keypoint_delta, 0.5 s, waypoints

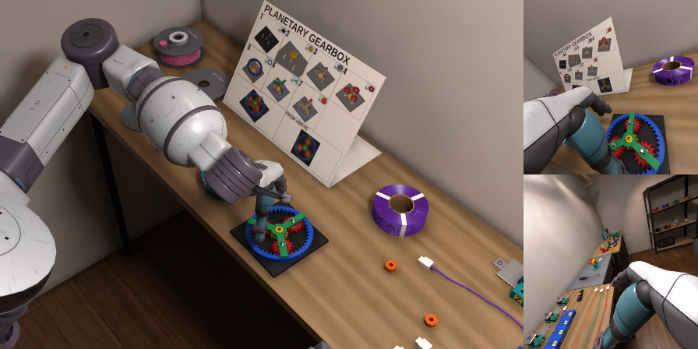R 219 869 324, 65 62 43, 54 2 -84, 119, tips 21 -14 152, 30 130 154, 6 130 155. L 21 1055 901, 7 100 0, -28 2 -96, 119, tips 21 14 152, 33 -125 155, 9 -129 154. Base. Camera 1143, 0 72 69, 100 0 0

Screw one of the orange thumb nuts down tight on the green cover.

R500500500t500500500m500500500 L517500494500500505495500495t500494501i501502499m500507500 B500500500
